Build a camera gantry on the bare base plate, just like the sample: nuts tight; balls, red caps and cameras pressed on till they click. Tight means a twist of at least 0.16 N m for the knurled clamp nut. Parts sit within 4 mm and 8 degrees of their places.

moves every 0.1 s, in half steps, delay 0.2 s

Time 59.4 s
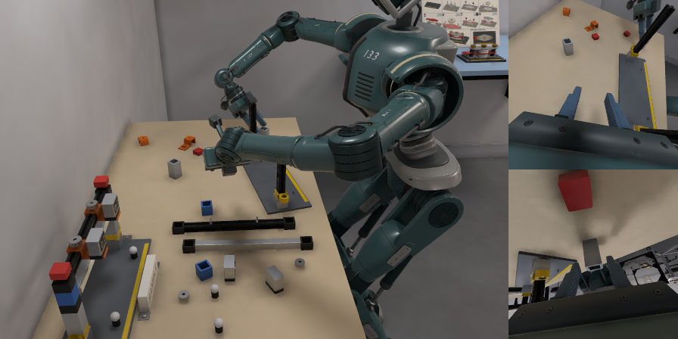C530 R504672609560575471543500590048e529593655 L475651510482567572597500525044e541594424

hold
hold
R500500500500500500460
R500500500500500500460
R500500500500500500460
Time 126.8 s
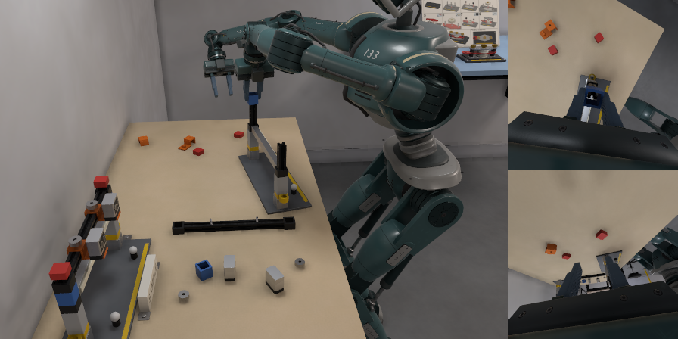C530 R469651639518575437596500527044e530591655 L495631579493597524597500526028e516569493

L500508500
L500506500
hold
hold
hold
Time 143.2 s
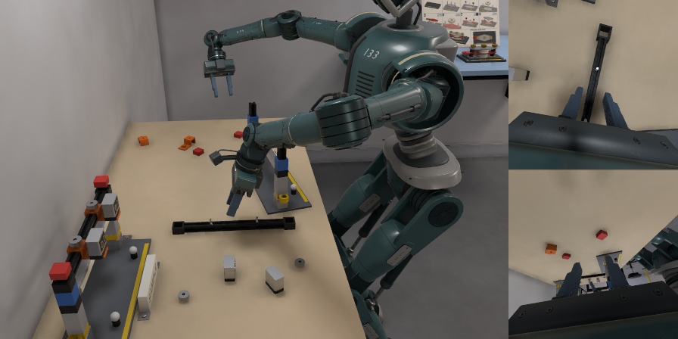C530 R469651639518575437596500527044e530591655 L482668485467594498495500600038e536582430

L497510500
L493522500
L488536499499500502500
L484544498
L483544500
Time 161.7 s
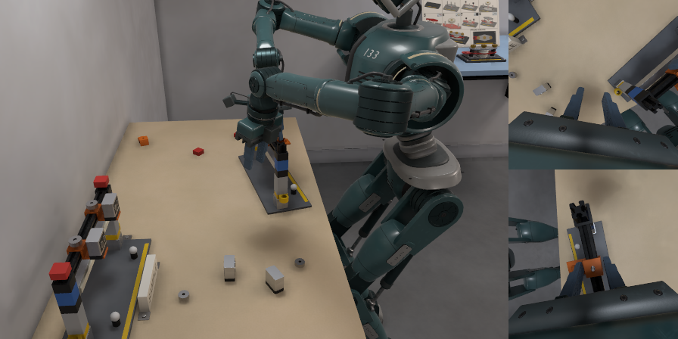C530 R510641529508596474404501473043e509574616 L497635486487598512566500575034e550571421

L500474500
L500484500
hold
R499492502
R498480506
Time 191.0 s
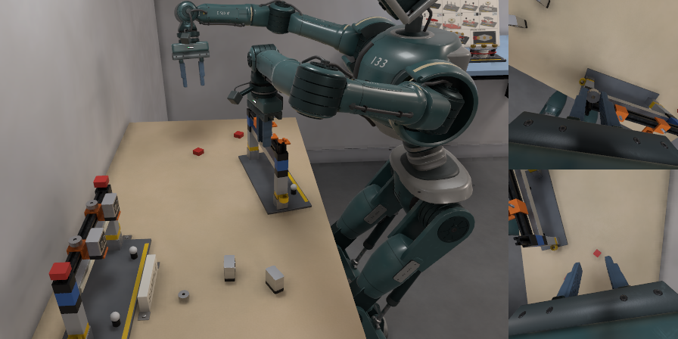C530 R450623587507596474404500473043e518578621 L503629511501600498453502588023e522567440

L527500575500464500500e488480566
L520512550500476500500e493492547
L511518526502486501500
L503516510
L500510500
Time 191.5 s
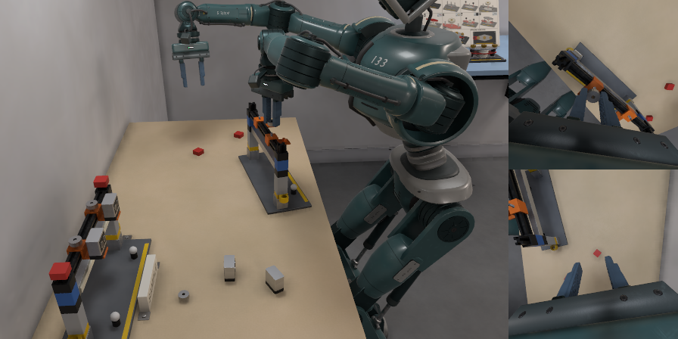C530 R450623587507596474404500473043e518578621 L509629528500600499429501571023e519563456

hold
L500500500
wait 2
L500502500
L498506499
L497510500
L497512500501500498500
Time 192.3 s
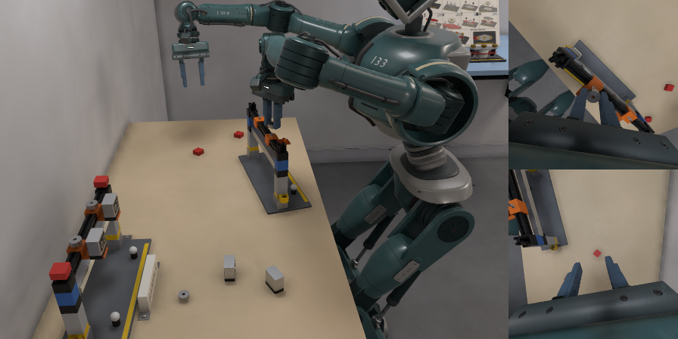C530 R450623587507596474404500473043e518578621 L509631528500600499429501570023e519564456

L497512500
L498512499
L500510500
L500510500
L500512500
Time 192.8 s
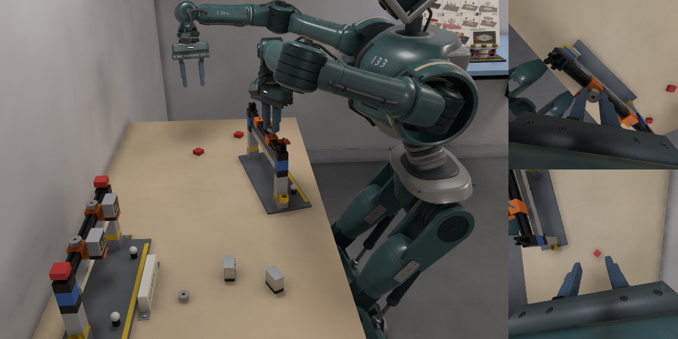C530 R450623587507596474404500473043e518578621 L508634528501600500429501571023e518566456

L500512500
L500510500
L500500500
hold
hold
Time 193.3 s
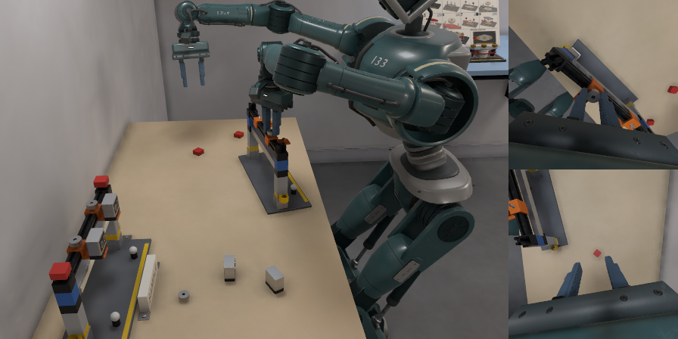C530 R450622587507596474404500473043e518578621 L509636528501600500429501571023e518566456

hold
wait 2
L500500500500548500500
L501500498500596500500
L501500498500616500500
L502500501498616499500
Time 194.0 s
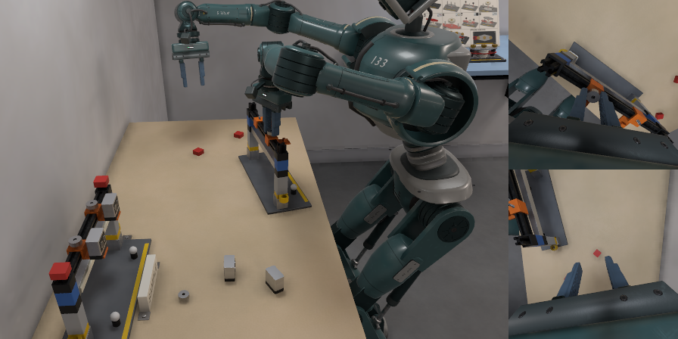C530 R450623587507596474404500473043e518578621 L509636528501600499457501590023e517569456

L500500500498616499500
L500500500500616500500
L501500498500616500500
L500500500500618500500
L500500500500618500500
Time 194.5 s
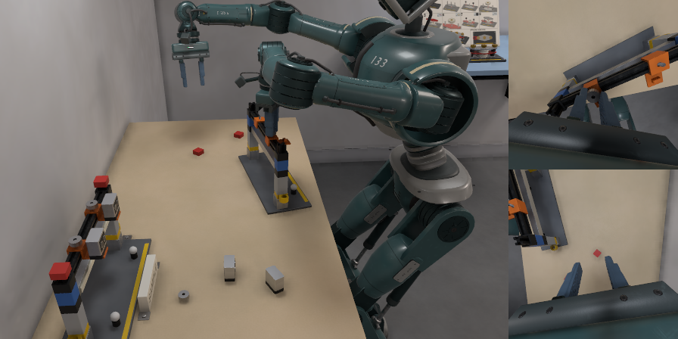C530 R450623587507596474404500473043e518578621 L509636528501600498560501580023e516574455

L500500500500616500500e498508499
L500500500500616500500
L500500500500618500500
L500500500500618500500
L500500500500618500500
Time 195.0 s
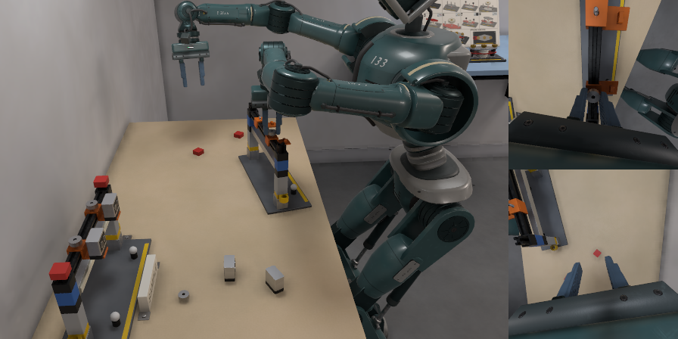C530 R450623587507596474404500473043e518578621 L509636528500600498599500483023e515578455

L500500500500616500500
L500500500500616500500
L500500500500618500500
L500500500500618500500
L502500501500618500500
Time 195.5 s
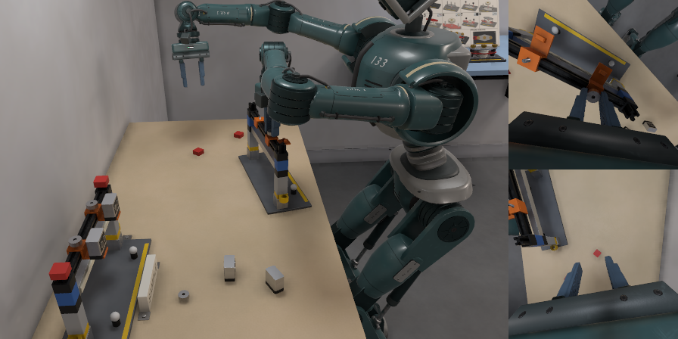C530 R450623587507596474404500473043e518578621 L509636528499600499531500405023e515582454

L502500501500618500500e500502500
L500500500500616500500
L500500500500616500500
L500500500500618500500
L500500500499610502500
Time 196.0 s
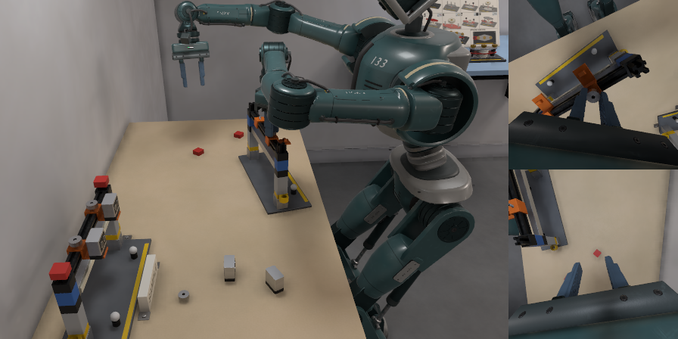C530 R450623587507596474404500473043e518578621 L509636528500600500430500429023e515584454

L500500500499568502500
L500500500500524500500
L500500500500504500500
hold
L502500501500502500510
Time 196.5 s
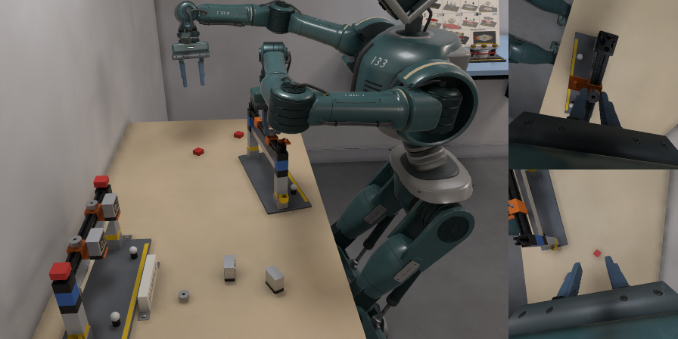C530 R450623587507596474404500473043e518578621 L509636528500600500404500473023e514585454

L500502500500500500508
hold
L500500500
L500500500500492500500
L500500500500452500500
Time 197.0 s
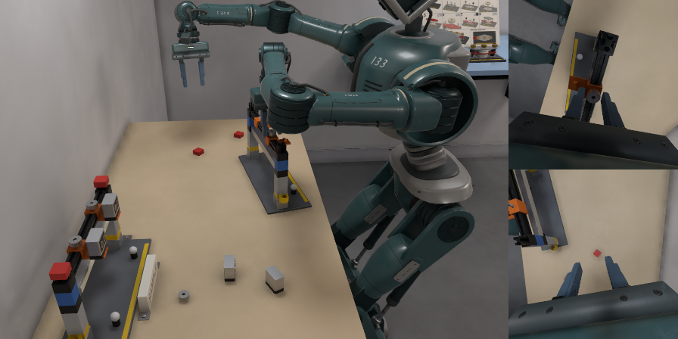C530 R450623587507596474404500473043e518578621 L509636528500600500404500474031e514585454

L500500500500406500500
L500500500500384500500
L500500500500380500500
L500498500500380500500e502484501
L500500500500380500500
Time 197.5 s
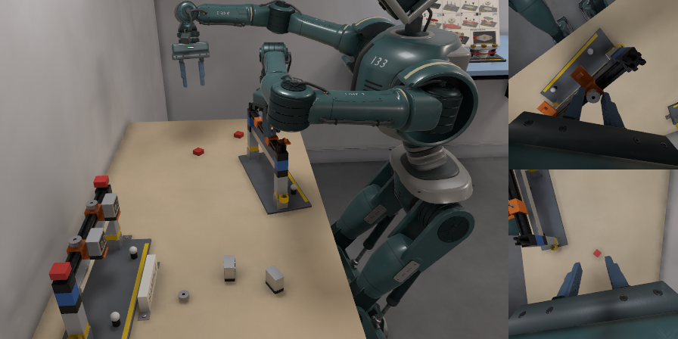C530 R450623587507596474404500473043e518578621 L509636528499600499452499412031e514584454

L500500500500380500500
L500500500502380501500
L500500500502380501500
L500500500500380500500
L500500500500378500500
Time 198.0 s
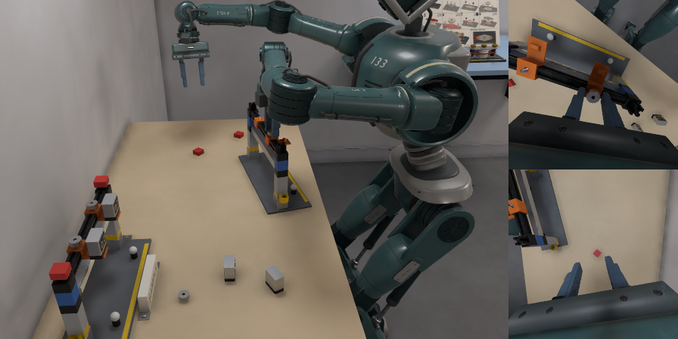C530 R450623587507596474404500473043e518578621 L509636528499600499558500418031e515581455

L500500500500380500500e502482504
L500500500500380500500
L500500500500380500500
L500500500500380500500
L500500500499380502500
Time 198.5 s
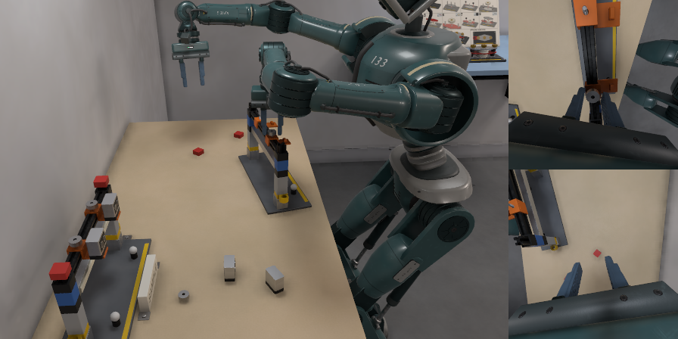C530 R450623587507596474404500473043e518578621 L509636528500600498599500517031e515577455

L500500500499380502500
L499498502502380501500e506478499
L500500500502380501500
L501500498500380500500
L500500500500380500500
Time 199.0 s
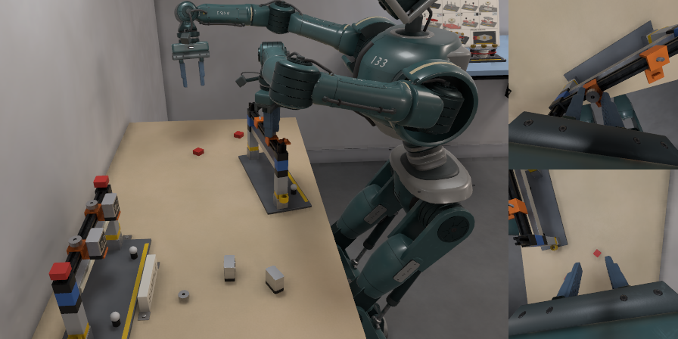C530 R450623587507596474404500473043e518578621 L509636528501600499528501596031e516572455

L500500500500388500481
L500500500500428500500
L500500500
L500500500500496500500
L500500500500508500500
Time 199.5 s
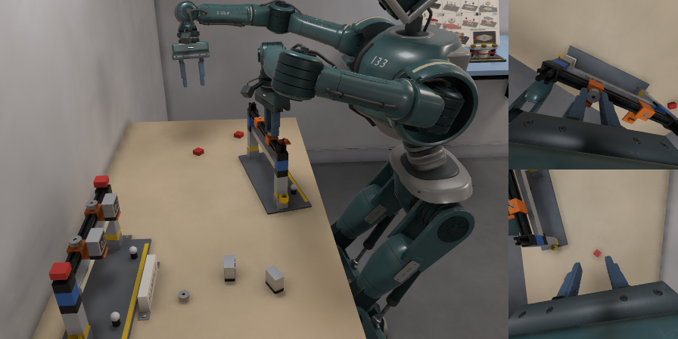C530 R450623587507596474404500473043e518578621 L509636528501600499453501588022e517569456

L500500500500550500500
L500500500500596500500
L500500500500616500500
L500500500500620500500
L500500500500620500500
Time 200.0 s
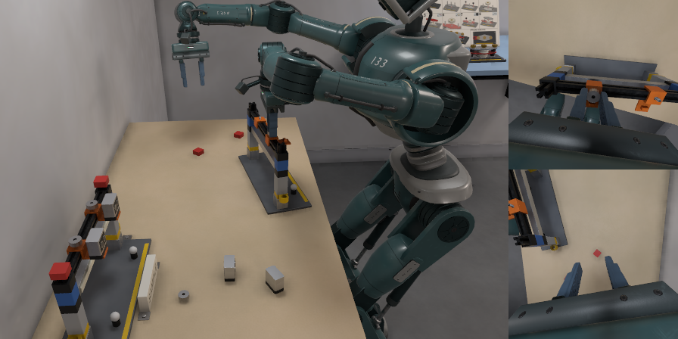C530 R450623587507596474404500473043e518578621 L509636528501600499509501600022e516572455

L500500500500620500500
L500500500498620499500e498508503
L500500500498620499500
L500500500500620500500
L500500500500620500500
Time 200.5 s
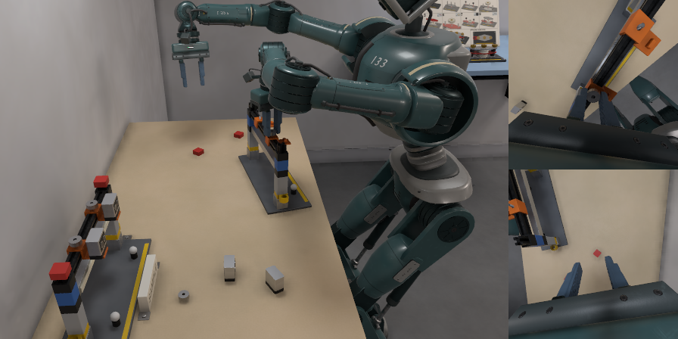C530 R450623587507596474404500473043e518578621 L509636528500600498594501535022e515576455

L500500500500620500500
L500500500500622500500
L500500500498622499500
L500500500498620499500
L500500500500620500500
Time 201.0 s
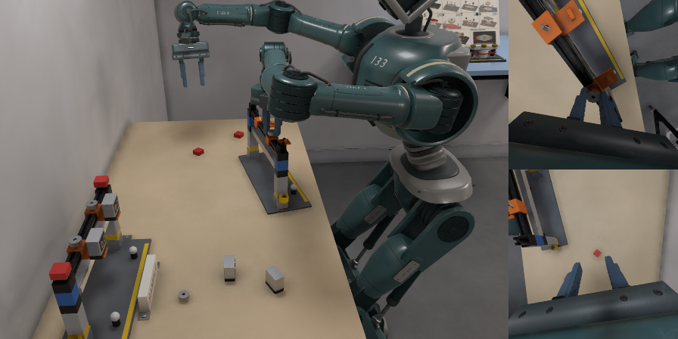C530 R450623587507596474404500473043e518578621 L509636528499600498572499430022e515580455

L500500500500620500500
L500500500498620499500e500502500
L500500500498620499500
L500500500498620499500
L500500500498620499500
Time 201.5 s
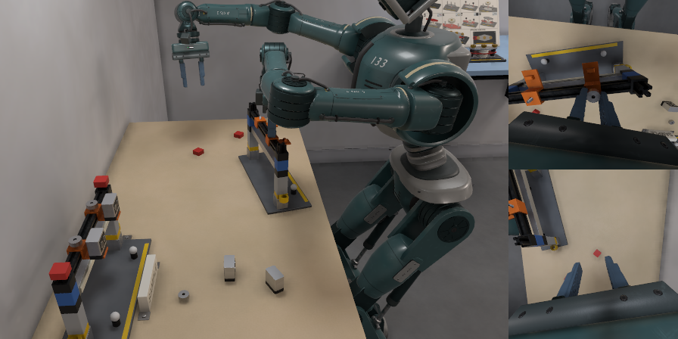C530 R450623587507596474404500473043e518578621 L509637529499600500469499405022e515583454

L500500500498620499500
L503500500500612500500
L501500498500572500500
L500500500
L500500500500504500500
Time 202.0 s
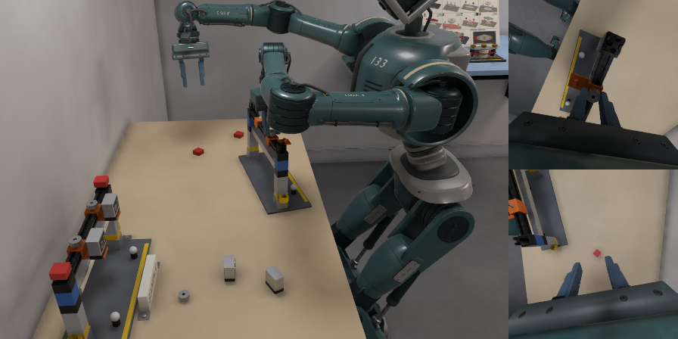C530 R450623587507596474404500473043e518578621 L509637528500600500404500472022e514585454

hold
L500500500500500500510
L500500500500500500509
hold
hold
L500500500500492500500
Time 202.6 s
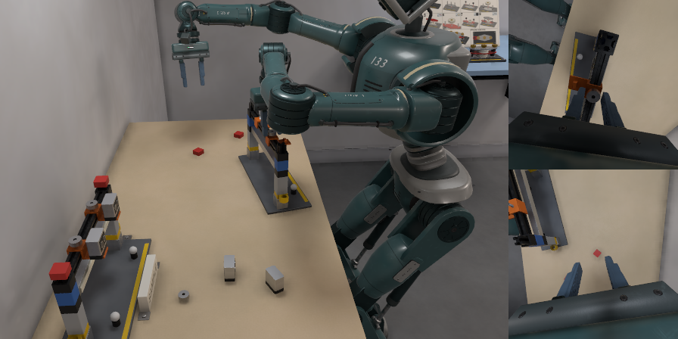C530 R450623587507596474404500473043e518578621 L509637528500600500403500474031e514586454

L500500500500450500500
L500500500500406500500
L500500500500384500500
L500500500500380500500
L500500500500380500500e502484501
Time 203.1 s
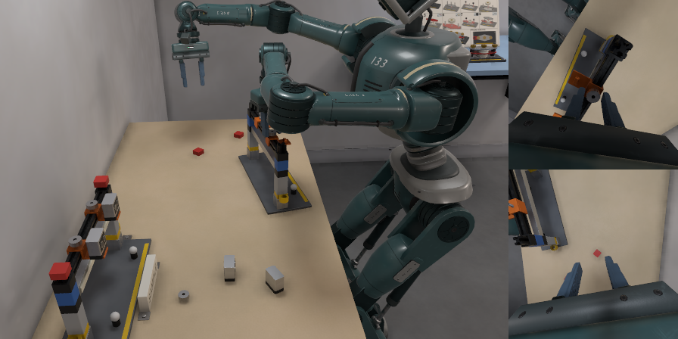C530 R450623587507596474404500473043e518578621 L509637528500600500419500442031e514585454

L500500500500380500500
L500500500502380501500
L500500500502380501500
L500500500501378498500
L500500500501378498500
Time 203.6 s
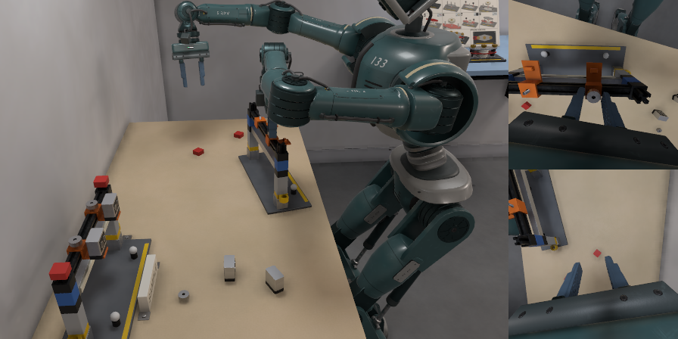C530 R450623587507596474404500473043e518578621 L509637529499600499528500404031e515581454

L500500500500380500500
L500500500500380500500
L500498500502380501500e503482500
L500500500502380501500
L500500500500380500500
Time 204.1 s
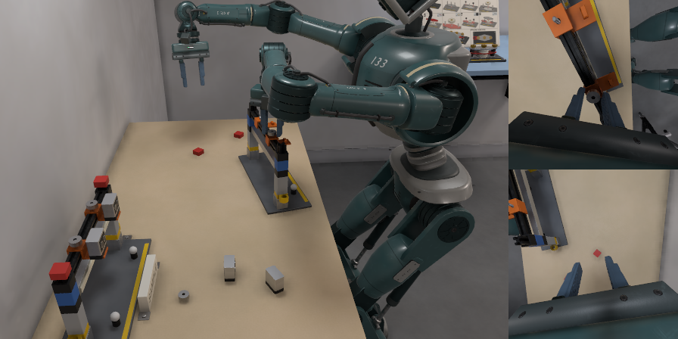C530 R450623587507596474404500473043e518578621 L509637529500600499599500484031e515578455

L500500500500380500500
L500500500500380500500
L500500500500380500500e504480501
L500500500500380500500
L500500500500380500500
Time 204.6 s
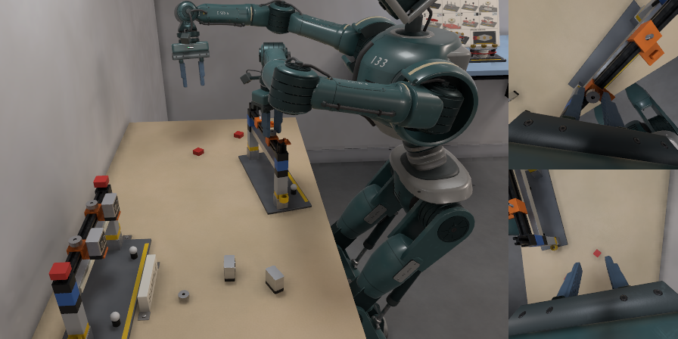C530 R450623587507596474404500473043e518578621 L509637528500600498557501582031e516574455

L500500500502380501500
L500500500500388500481
L500498500500430500500
L500500500500474500500
L500500500
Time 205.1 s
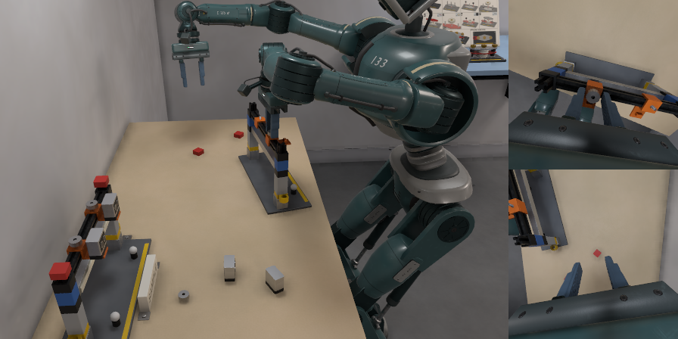C530 R450623587507596474404500473043e518578621 L509637528501600499457501590024e517570456

L500500500500508500500
L500500500500550500500
L500500500500596500500
L500500500500616500500
L500500500500620500500e497512498
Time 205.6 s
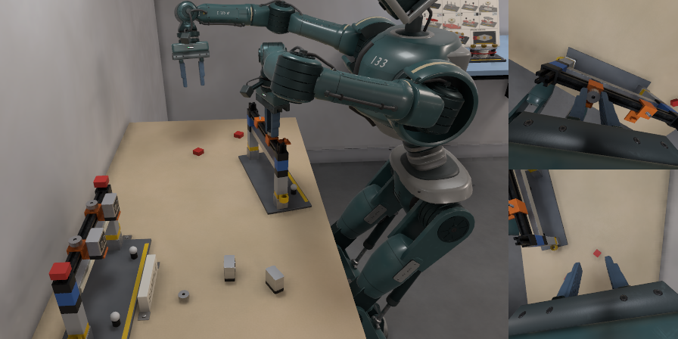C530 R450623587507596474404500473043e518578621 L509637528501600499477501597023e516572455

L500500500500620500500
L500500500500620500500
L500500500500620500500
L500500500500620500500
L500500500499620502500
